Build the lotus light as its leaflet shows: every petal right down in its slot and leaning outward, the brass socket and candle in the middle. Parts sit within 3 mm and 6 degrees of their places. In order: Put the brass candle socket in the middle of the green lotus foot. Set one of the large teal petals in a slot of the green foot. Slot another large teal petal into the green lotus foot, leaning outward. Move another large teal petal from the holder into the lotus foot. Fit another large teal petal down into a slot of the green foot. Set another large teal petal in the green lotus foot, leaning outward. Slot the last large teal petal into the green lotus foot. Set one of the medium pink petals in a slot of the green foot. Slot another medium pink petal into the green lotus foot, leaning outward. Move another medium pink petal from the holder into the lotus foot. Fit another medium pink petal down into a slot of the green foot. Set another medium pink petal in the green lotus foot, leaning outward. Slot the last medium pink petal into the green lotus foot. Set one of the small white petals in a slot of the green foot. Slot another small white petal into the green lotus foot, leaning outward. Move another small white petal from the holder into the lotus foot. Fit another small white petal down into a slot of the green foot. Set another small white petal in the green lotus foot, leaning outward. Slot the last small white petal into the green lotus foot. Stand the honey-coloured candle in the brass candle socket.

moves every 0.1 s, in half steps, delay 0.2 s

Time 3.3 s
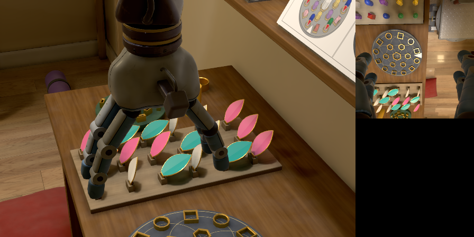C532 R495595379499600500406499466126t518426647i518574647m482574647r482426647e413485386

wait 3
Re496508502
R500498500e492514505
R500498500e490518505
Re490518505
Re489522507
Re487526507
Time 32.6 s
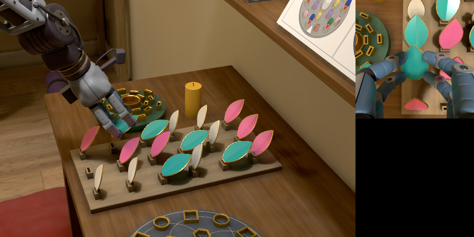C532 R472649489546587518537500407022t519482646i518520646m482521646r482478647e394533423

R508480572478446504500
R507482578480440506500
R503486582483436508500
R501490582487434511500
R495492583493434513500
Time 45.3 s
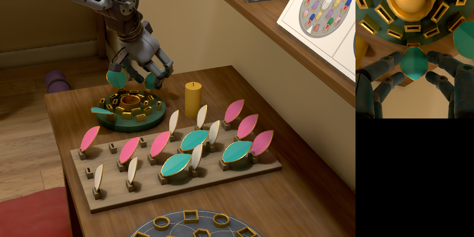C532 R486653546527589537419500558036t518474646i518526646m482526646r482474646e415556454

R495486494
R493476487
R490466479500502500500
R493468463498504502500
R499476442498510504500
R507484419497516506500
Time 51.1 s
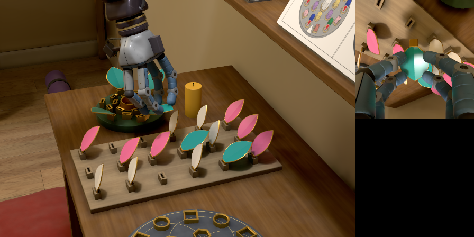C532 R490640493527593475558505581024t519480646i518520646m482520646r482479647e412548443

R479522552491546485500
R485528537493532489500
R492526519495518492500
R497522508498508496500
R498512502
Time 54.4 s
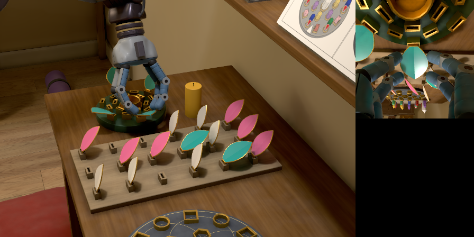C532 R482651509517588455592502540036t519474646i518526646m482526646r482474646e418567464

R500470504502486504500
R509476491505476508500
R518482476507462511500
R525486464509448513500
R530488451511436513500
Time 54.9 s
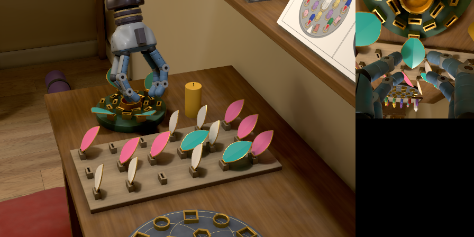C532 R483644510519590460585505552036t519474646i518526646m482526646r482474646e417564462

R533488445513428511500
R533486441513424507500
R531486441510424501500
R529488441507424493500
R529490441505424490500
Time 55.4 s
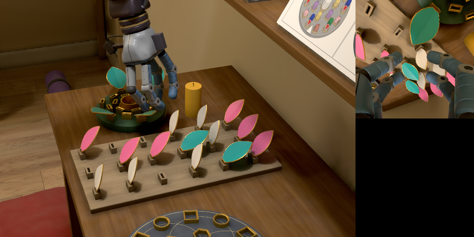C532 R492641497528595484539504592036t519474646i518526646m482526646r482474646e414549445

R525492444505430486500
R522496452503440484500
R519502464501454486500
R518512476499466488500
R515516489499480492500
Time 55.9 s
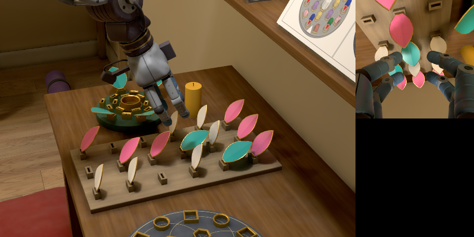C532 R499639484540591510478499598036t519474646i518526646m482526646r482474646e407538427

R512518495500492496500
R506512499
hold
hold
R506510503
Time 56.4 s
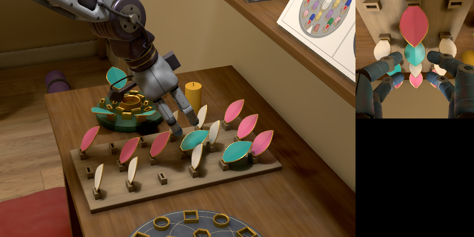C532 R502643482543589515466500594036t519474646i518526646m482526646r482474646e409538425

R512524505
R521542506500498500500
R525552508
R523546508
R515532507
R506516503
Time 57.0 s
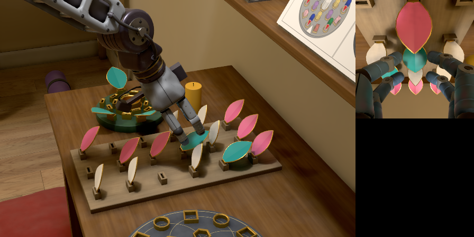C532 R506651483542589515465500594036t519474646i518526646m482526646r482474646e414542428

hold
hold
Ri500499500m500499500r500501500
Rt500504500i500495500m500496500r500505500
Rt500508500i500492500m500492500r500508500
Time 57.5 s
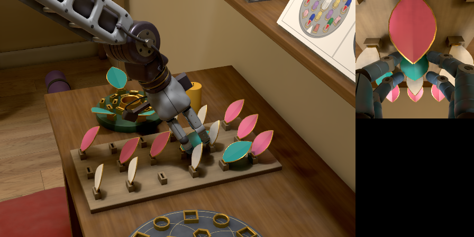C532 R508655484543589516465500594036t519474646i518526646m482526646r482474646e417544430

Rt500509500i500494500m500494500r500505500
Rt500504500i500501500r500505500
Rt500499500i500499500m500499500r500502500
R502502500t500503499i500494498m500494498r500507498
Rt500505498i500490497m500491497r500509496
R502500500
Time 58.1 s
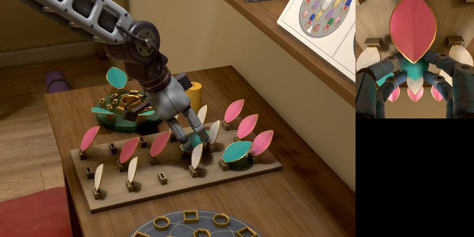C532 R508655484542589515465500594025t519481646i518522646m482521647r482479647e417544430

R500492500502500496500r500509497
R498480500503500494500
R496464502503502494500
R492454505504504496500
R486446519504508502500
R479442536503514508500
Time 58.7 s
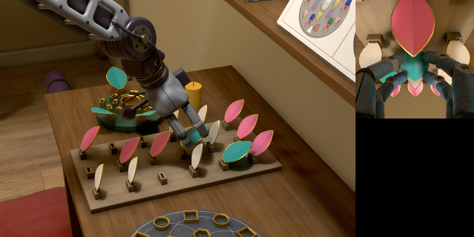C532 R508651484545588517466500594024t519481646i518521646m482520646r482479647e415542428

R473452557501520510500
R472468573499524510500
R472490595497528506500
R475504609494532501500
R476516615495530494500
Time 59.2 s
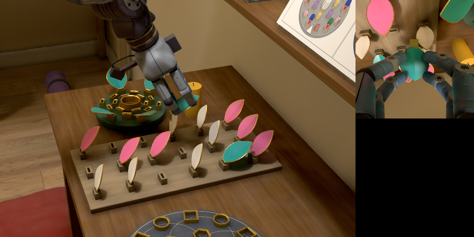C532 R502638495543590512480497598024t519481646i518521646m482520646r482479647e410541432

R479522606497528488500
R483530584499522488500
R489534559501514490500
R495530533501508494500
R497526514
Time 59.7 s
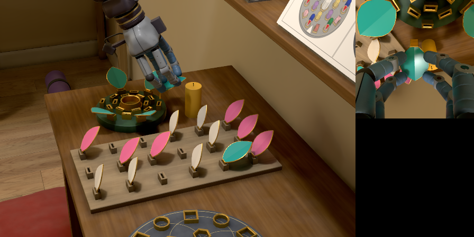C532 R495643522548587497505501600024t519481646i518521646m482520646r482479647e412553453

R500514504
R500506500
hold
hold
R500500500500500502500
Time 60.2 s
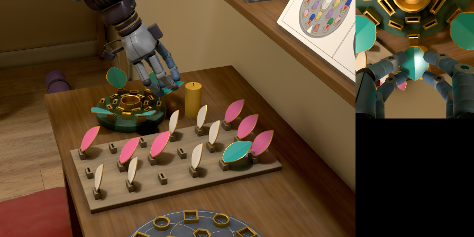C532 R495648526551586495509500600024t519481646i518521646m482520646r482479647e412557457

R502500500501500506500
R502502500499500506500
R502502500499500506500
R498506500
R500508498
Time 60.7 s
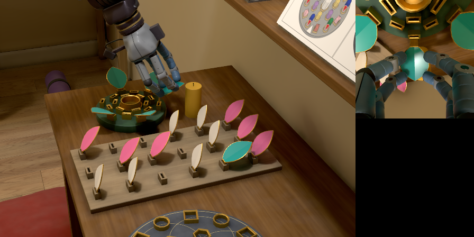C532 R495648526548588495509501600024t519481646i518521646m482520646r482479647e413557457

R500514500
R500516500
R500516500
R500514500
R500510500
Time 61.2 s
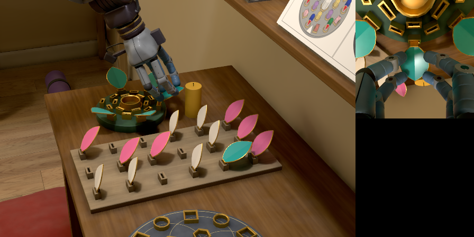C532 R495651526547588495509501600024t519481646i518521646m482520646r482479647e414558458

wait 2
Ri500491498
Rt500502499i500494498m500495498r500506498
Rt500497500i500500499m500501499r500499499
Rt500493501i500504500m500505500r500495500
Ri500505501m500506501r500495501
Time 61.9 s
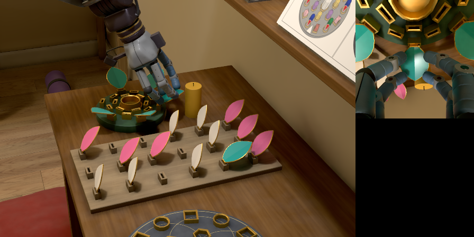C532 R495653526547588495509501600024t519481646i518521646m482520646r482479647e414559458

Ri500505501r500495501
Ri500502500r500498500
Rm500501500
R498498500
R494490501
R490482501
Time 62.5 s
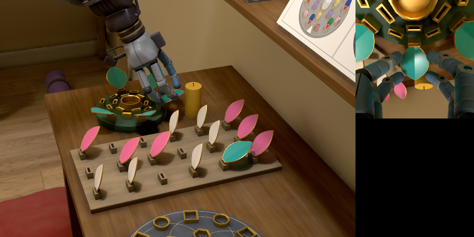C532 R495653526547588495509501600036t519474647i518526646m482526647r482474647e414559458

R488470499
R487464493
R498462476498496504500
R512468457497490508500
R530470431497486510500
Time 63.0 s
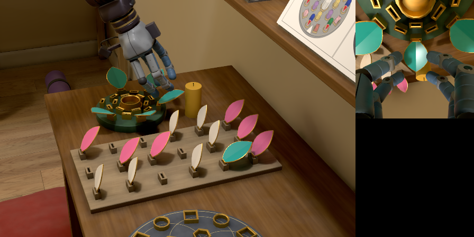C532 R492646525546588495508501600036t519474647i518526646m482526647r482474647e412556456

R542474412497482510500
R553478395499478508500
R557484391500474504500
R558490388502472502500
R561496390502474498500
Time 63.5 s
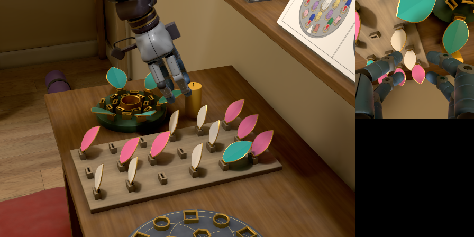C532 R502639504540592500492503600036t519474647i518526646m482526647r482474647e414548443

R559500394503476494500
R552504405503478494500
R545510424503482494500
R537518446503488494500
R528522471502494496500
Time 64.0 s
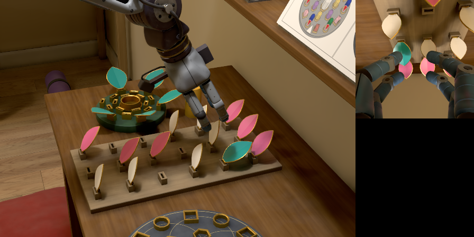C532 R518639478541590512470500595036t519474647i518526646m482526647r482474647e417543426

R517518488
R508510497
hold
hold
R504512504
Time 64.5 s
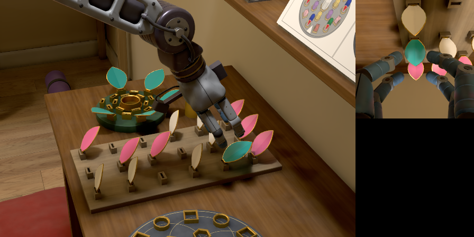C532 R523643472542589515466500594036t519474647i518526646m482526647r482474647e421544423

R510524505500498500500
R521542508
R527552510
R523548508
R514532505
R506514503
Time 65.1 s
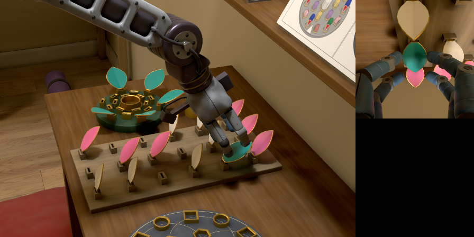C532 R527651474542589516465500594036t519474647i518526646m482526647r482474647e426548426

hold
hold
R500500500
Rt500503500i500499500m500498500r500502500
Rt500506500i500495500m500495500r500505500
Ri500492500m500495500
